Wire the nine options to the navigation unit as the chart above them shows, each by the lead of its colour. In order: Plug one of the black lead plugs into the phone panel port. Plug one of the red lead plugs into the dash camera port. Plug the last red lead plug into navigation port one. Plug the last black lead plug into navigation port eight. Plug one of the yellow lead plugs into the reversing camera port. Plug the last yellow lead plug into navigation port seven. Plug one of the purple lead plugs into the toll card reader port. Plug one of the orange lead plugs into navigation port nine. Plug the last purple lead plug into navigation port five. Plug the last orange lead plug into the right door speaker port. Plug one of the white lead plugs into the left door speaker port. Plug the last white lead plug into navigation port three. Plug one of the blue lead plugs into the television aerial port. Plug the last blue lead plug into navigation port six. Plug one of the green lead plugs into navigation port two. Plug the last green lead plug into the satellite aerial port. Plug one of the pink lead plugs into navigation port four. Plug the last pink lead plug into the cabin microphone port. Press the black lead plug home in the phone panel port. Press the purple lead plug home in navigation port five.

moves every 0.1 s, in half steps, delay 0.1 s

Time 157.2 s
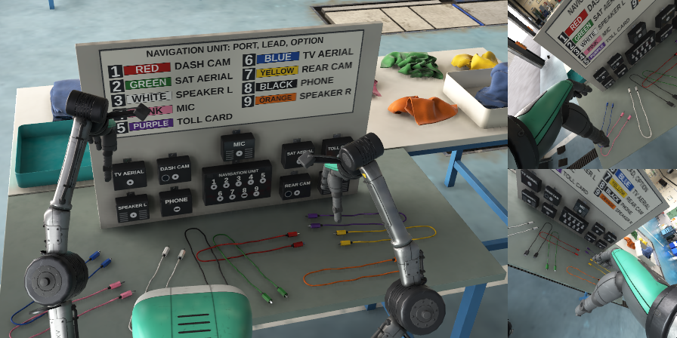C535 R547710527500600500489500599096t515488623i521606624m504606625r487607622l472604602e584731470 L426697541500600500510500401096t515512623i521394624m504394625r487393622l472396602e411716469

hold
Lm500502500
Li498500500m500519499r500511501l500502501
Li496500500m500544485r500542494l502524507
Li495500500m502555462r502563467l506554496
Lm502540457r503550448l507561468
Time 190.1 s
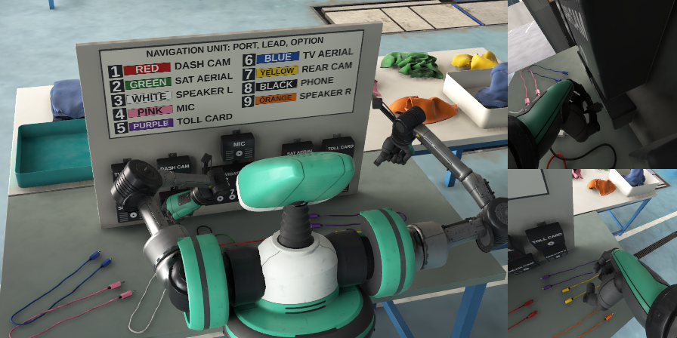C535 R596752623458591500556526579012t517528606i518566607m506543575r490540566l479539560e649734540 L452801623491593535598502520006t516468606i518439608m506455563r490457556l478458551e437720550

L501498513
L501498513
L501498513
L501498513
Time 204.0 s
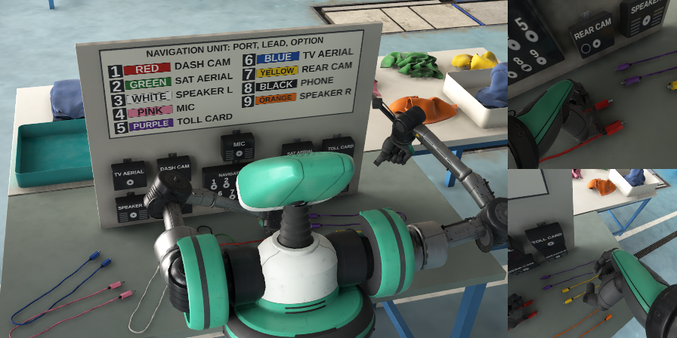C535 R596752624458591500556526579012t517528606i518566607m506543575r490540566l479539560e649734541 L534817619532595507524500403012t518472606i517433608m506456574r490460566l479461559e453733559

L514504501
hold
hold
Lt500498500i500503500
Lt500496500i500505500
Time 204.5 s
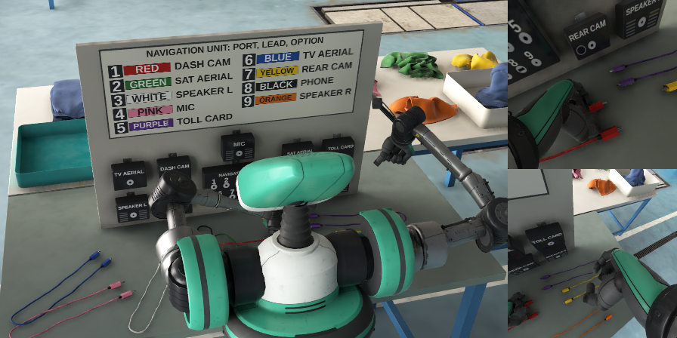C535 R596752624458591500556526579012t517528606i518566607m506543575r490540566l479539560e649734541 L536817619532595508524500403012t518472606i517434608m506456574r490460566l479461559e456734560

hold
Li501505500
Li501505500
Lt500498500
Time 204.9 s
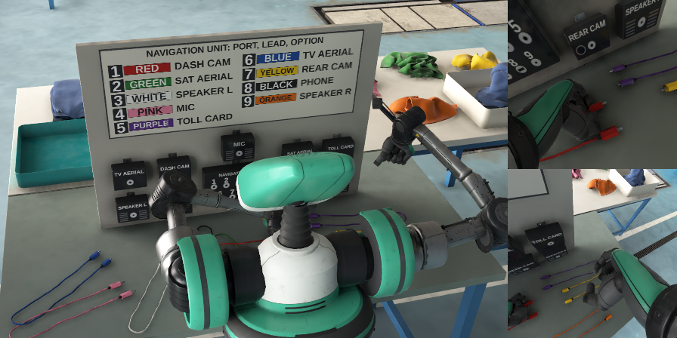C535 R596752624458591500556526579012t517528606i518566607m506543575r490540566l479539560e649734541 L536817619532595508524500403006t518468606i518438608m506456574r490460566l479461559e456734560

Lt500502500i499500500
L498502500t501494497i501506496m500500499r500500499l500500499
Lt501486493i502513492m500500497r500500497l500500497
Lt502481490i504517489l501500497
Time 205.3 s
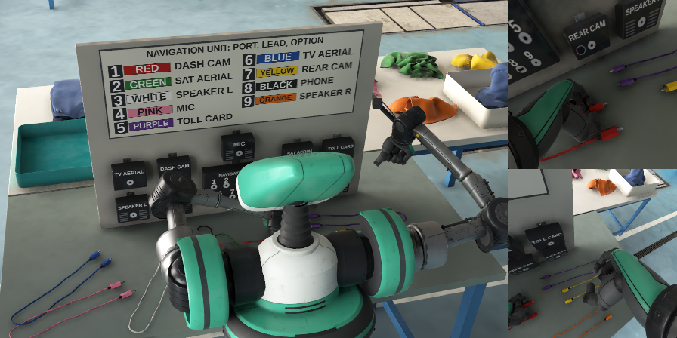C535 R596752624458591500556526579012t517528606i518566607m506543575r490540566l479539560e649734541 L536817619532595508524500403004t518468605i518441607m506456574r490460566l479461559e456734560

Lt501485492i503514492m500500497r500500497
Lt501488494i502511495m500500497r500500497l501499498
Lt500492497i501507498m500500497l501499498
Lt500493497m500500497r500500497l500500498
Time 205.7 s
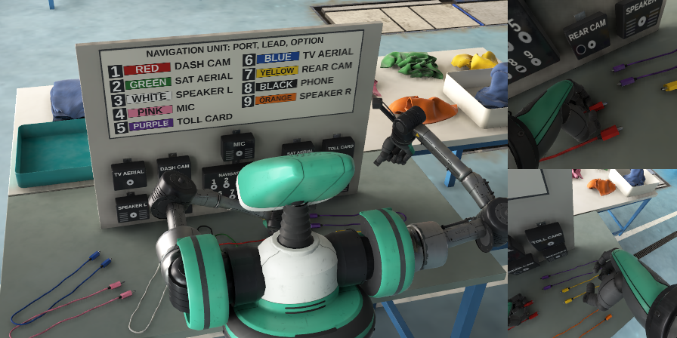C535 R596752624458591500556526579012t517528606i518566607m506543575r490540566l479539560e649734541 L536817619532595508524500403001t518465605i519443606m506456570r490460562l479461556e456734560

Lt501492496i502508496m500500497l500500498
L500496500t501488494i502512494m500500497r500499497l500500498
L500474498t502486493i503513493m500500497l500499498
L501448494t501487493i502512494m500500497r500499498
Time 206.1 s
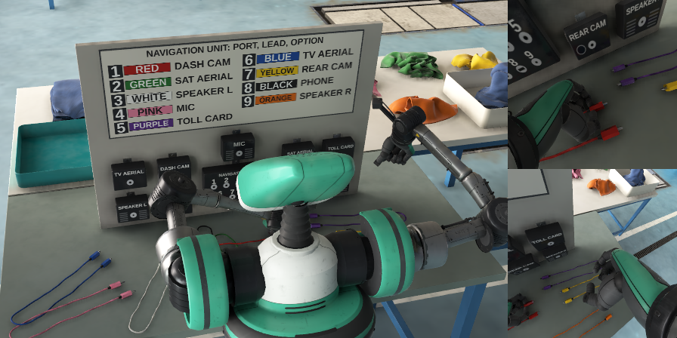C535 R596752624458591500556526579012t517528606i518566607m506543575r490540566l479539560e649734541 L536817619532595507524500403001t518466606i519443607m507456566r490460559l479460553e456734560

L494430490500494500500t501492495i501508496r500499498l500499498
L481426487498488500500t501492496i501507497m500499498l500499499
L455432482493472496500t501491495i501508496r499499499
L427442479489458495500t502489494i502510495r499498499
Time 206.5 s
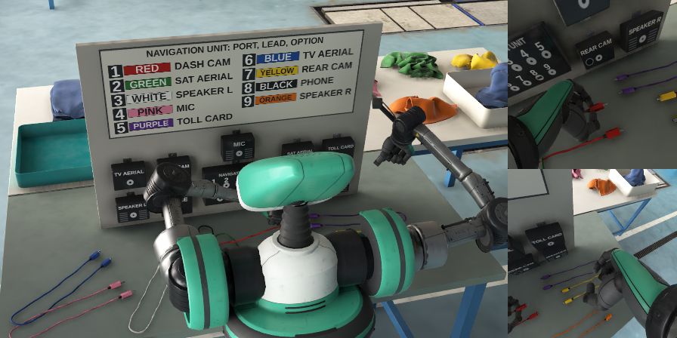C535 R596752624458591500556526579012t517528606i518566607m506543575r490540566l479539560e649734541 L534804617531595509528499404001t517466606i519443607m507456563r490458556l478459551e452727559

L411448477487450493500t502487493i503512494
L407450476485448492500t502485491i503514492r500499500e448464468
L407454476486446490500t502483490i500515491
L409454475488446491500t504481488i497515490
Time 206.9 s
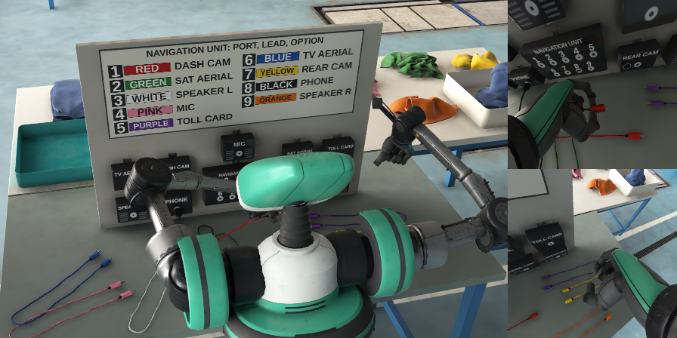C535 R596752624458591500556526579012t517528606i518566607m506543575r490540566l479539560e649734540 L517793613533594512558490419000t516465606i525444607m507455562r490457556l478458551e441720553

L409456475490446489500t505482489
L407454474490446489500
L408456473491446487500i502516490
L410456473493446488500
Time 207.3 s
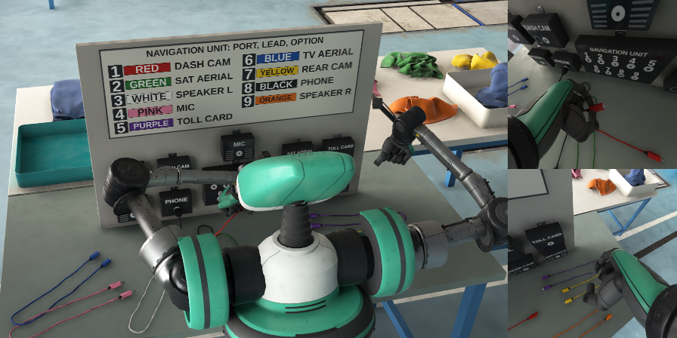C535 R596752624458591500556526579012t517528606i518566607m506543575r490540566l479539560e649734540 L498783608535592519583479448000t516465605i520443607m507455562r490457556l478458551e430715544

L412456474493446486500
L414456474495446486500e456490447
L413458476497446487500e458492446
L413460476498446485500e462498447
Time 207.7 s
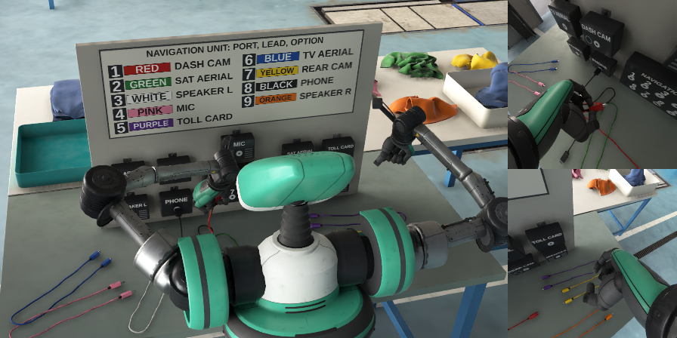C535 R596752624458591500556526579012t517528606i518566607m506543575r490540566l479539560e649734540 L480774603535589529593468484000t517465605i519443607m507455562r490457556l478458551e420714533

L415464487500448485500e467502452
L421474501501454488500e478502465
L441496530500470494500
L461516556500486498500t504486492i502513493r500500499
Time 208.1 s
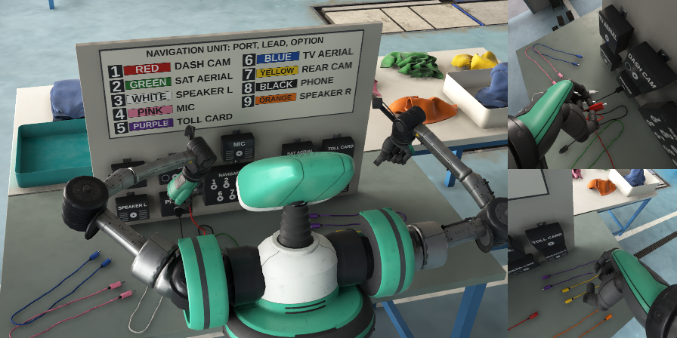C535 R595751623458591500556526579012t517528606i518566607m506543575r490540566l479539560e649734540 L462767600532585541589459517000t517465605i519443607m507455562r490457556l478458551e413714523

L476526562t504490494i501509495
L485524552500498500500t504488493i502511494
L493512529t503485491i503513492
L498504510t502483490i503515491
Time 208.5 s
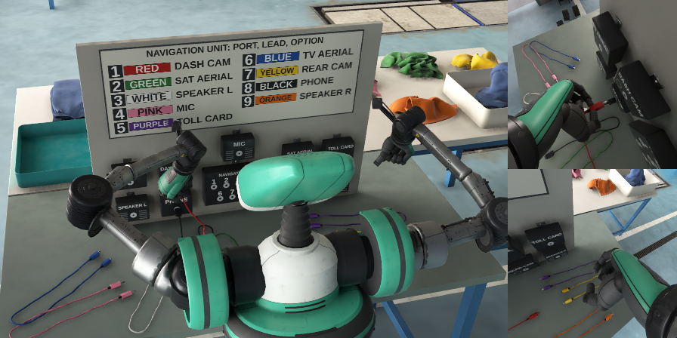C535 R596752624458591500556526579012t517528606i518566607m506543575r490540566l479539560e649734540 L456771612530585543587458523001t519465605i519443607m507455562r490457555l478458551e415716528

Lt501484491
Lt501489494i502510495l500499499
Lt500493496i501506497
L500498502500502500500
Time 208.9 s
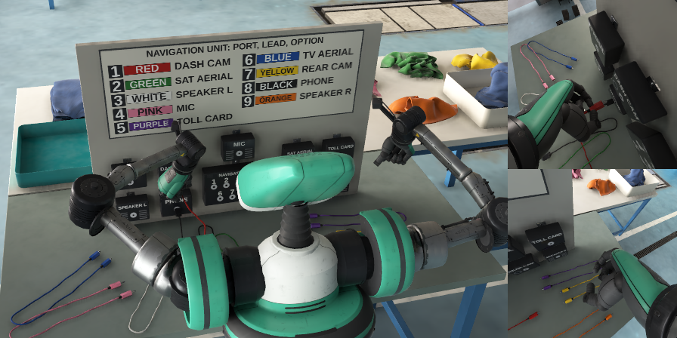C535 R596752623458591500556526579012t517528606i518566607m506543575r490540566l479539560e649734540 L456771613530585543588458523001t519465605i519443607m507455562r490457555l478458551e415716529

L497498512498510500500i501507497l500500501
L493500521496518499500
L491502529496514499500
L492500531498508500500
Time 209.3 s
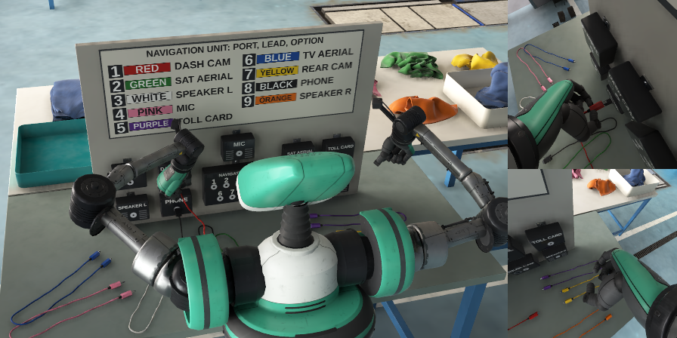C535 R596752624458591500556526579012t517528606i518566607m506543575r490540566l479539560e649734540 L455771615533586540589458518001t519465605i518442608m507455562r490457555l478458551e416717530

L497500520
L499498506
hold
hold
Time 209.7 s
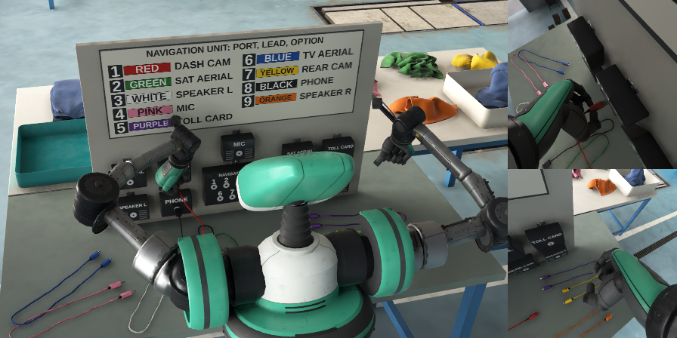C535 R596752624458591500556526579012t517528606i518566607m506543575r490540566l479539560e649734540 L454771620535586538589457515001t519465605i518442608m507455562r490457555l478458551e417717532

hold
L500500500
hold
L500500500498498500500
L500500502
L499500504498498500500
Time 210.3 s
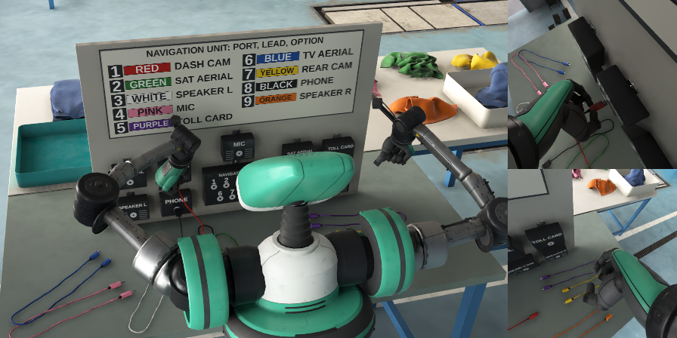C535 R596752624458591500556526579012t517528606i518566607m506543575r490540566l479539560e649734540 L454771620534586538589457516001t519465605i518442608m507455562r490457555l478458551e417717532

L498500508
L498500510
L498500510t500491496i502510495
L499500510t500490496i502511495r500500501
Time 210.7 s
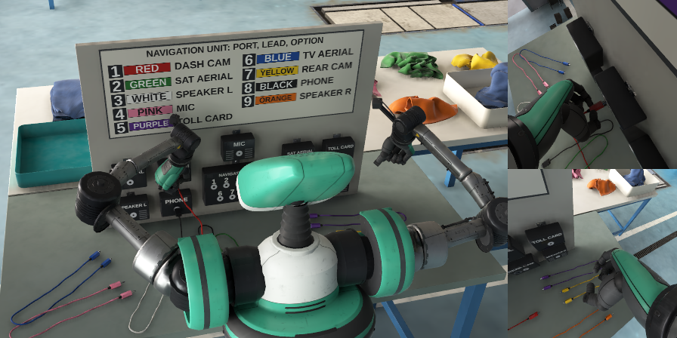C535 R596752624458591500556526579012t517528606i518566607m506543575r490540566l479539560e649734540 L454771621534586537589457517001t519465605i518442608m507455562r490457555l478458551e418717533

L499500512t501488495i502513494
L501500513t502486493i503514492
L501500513t503484491i503516490
L501498513t503483490i503518488
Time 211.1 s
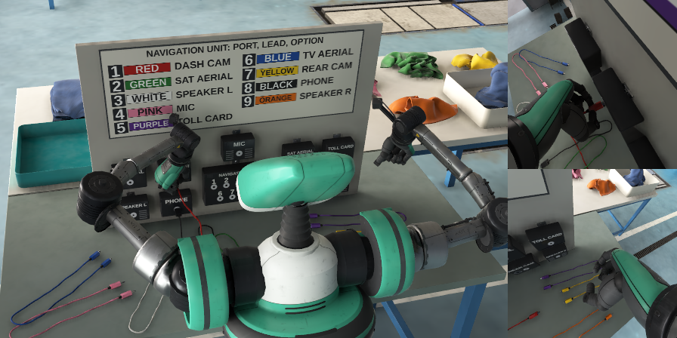C535 R595751623458591500556526579012t517528606i518566607m506543575r490540566l479539560e649734540 L453772622534586537589457517001t517464605i519442608m507455562r490457556l478458551e419717534

Lt504481489i504519487
L499496512
L501496513t504482490
L500494515
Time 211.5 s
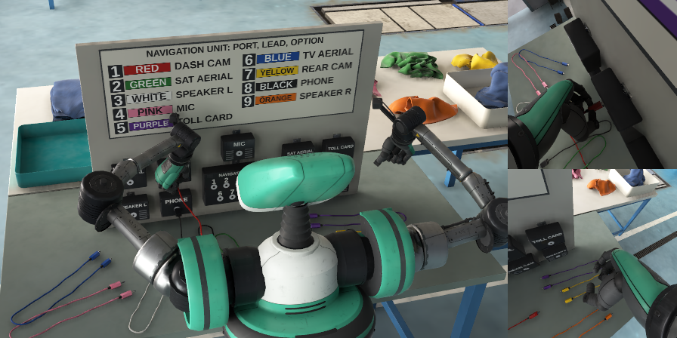C535 R596751623458591500556526579012t517528606i518566607m506543575r490540566l479539560e649734540 L453771622534586537589457518000t517464605i519442608m507455562r490457556l478458551e419717535

hold
L500496516
L500498515
L501496513
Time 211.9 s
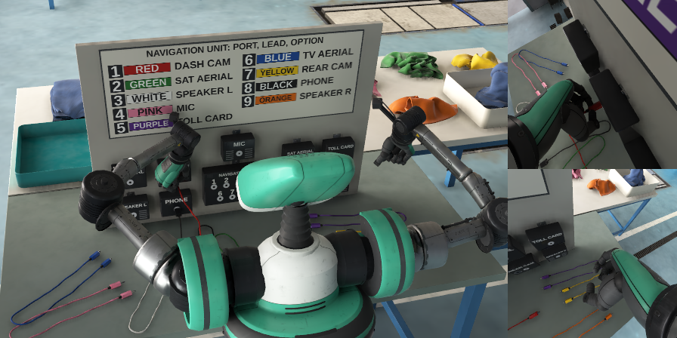C535 R596751623458591500556526579012t517528606i518566607m506543575r490540566l479539560e649734540 L453771623534586537589457518000t517464605i519442608m507455562r490457556l478458551e420717535

L499496512
hold
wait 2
L500498508
L501498502
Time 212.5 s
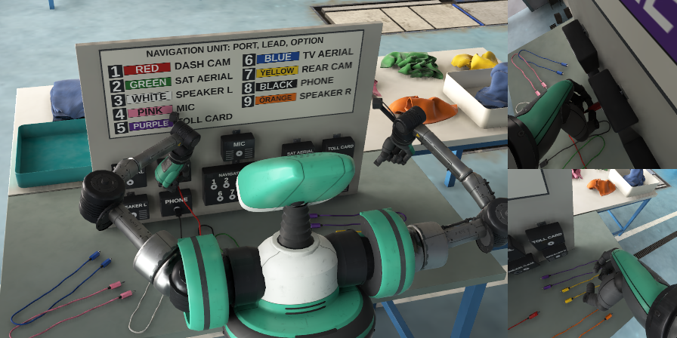C535 R596751623458591500556526579012t517528606i518566607m506543575r490540566l479539560e649734540 L453771624534586537589457518000t517464605i519442608m507455562r490457556l478458551e420718535

L500498498
L501500496t503486493i503515491
Lt501495498i501506498
Lt499500500i500499500
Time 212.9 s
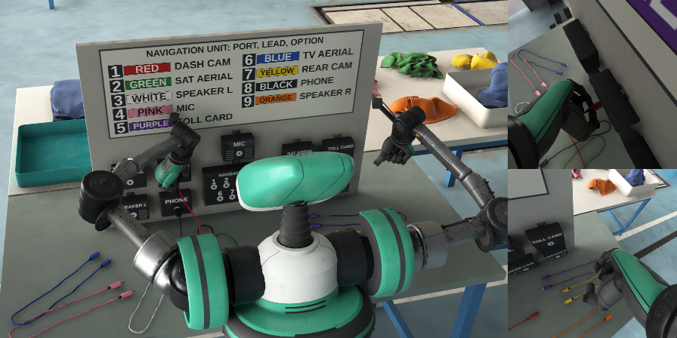C535 R596752624458591500556526579012t517528606i518566607m506543575r490540566l479539560e649734540 L453771623534586537589457517000t518464605i519443608m507455562r490457556l478458551e419717535

Lt499501500
Lt499502500i500499499
Li500499499
L500500498t499505500i499495500m500501502r500501501l500501501
Lt500506500i499494500m500501506r500500503l501502504
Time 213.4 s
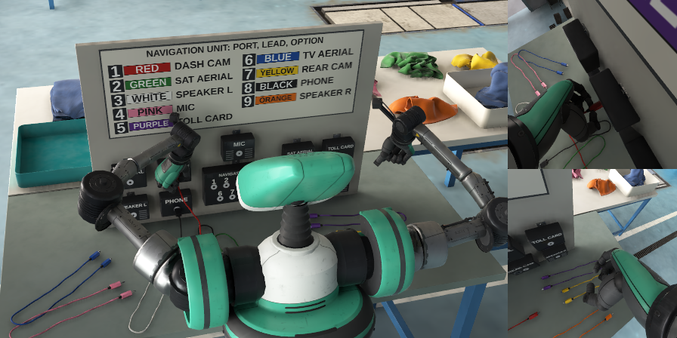C535 R596752624458591500556526579012t517528606i518566607m506543575r490540566l479539560e649734540 L453771623534586537589457517004t517467606i518440608m507455562r490457556l478458551e419718535

Lt500504501i499496500m500501509r500501504
Lt501500501i500499500m500501507r500501503l501502505
L500498498502498500500m500500505r500503504l500500503
L504498484508496502500m500500503r500502504l500500503
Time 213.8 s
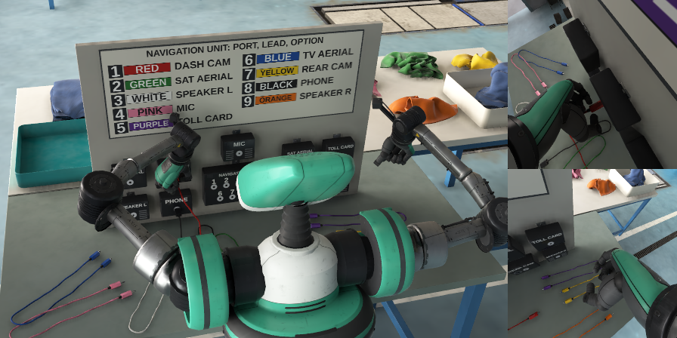C535 R596752624458591500556526579012t517528606i518566607m506543575r490540566l479539560e649734540 L454771623534586537589457517011t517472606i517435608m507457571r490458560l478460555e419718534

L507496471516494504500r500502503
L509496465517492504500m500500502r500500502
L508496467516492502500r500500502l501500501e483490471
L505498479e490490481
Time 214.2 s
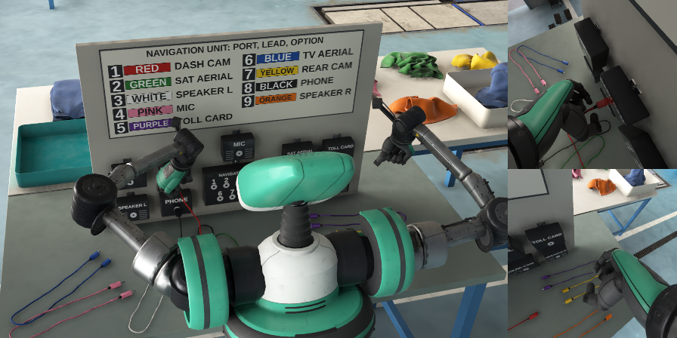C535 R596752624458591500556526579012t517528606i518566607m506543575r490540566l479539560e649734540 L455771618531583546589458517009t518470607i518435608m507457574r490461564l478460558e416717530

L502498492504498501500r500499501l500501501e496498493
Lr500499501l500501501
hold
L500500500
